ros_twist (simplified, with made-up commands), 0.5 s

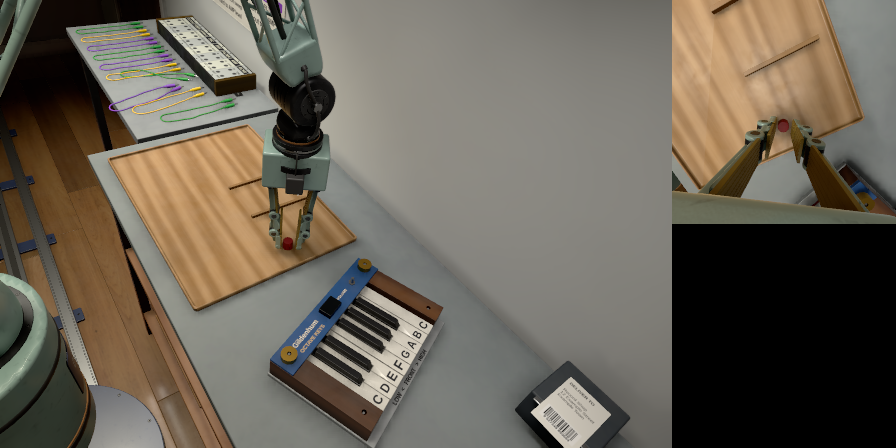R 590 -92 38, 0 0 -100, 77 -63 0, 30. Base. Camera 142 -604 732, 55 48 -69, 74 -66 13

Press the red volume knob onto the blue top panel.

twist: {linear: {x: 0.000, y: 0.000, z: -0.001}, angular: {x: 0.00, y: 0.00, z: 0.00}}
gripper: {position: 0.011}
cmd_vel: {linear: {x: 0.000, y: 0.000}, angular: {z: 0.000}}
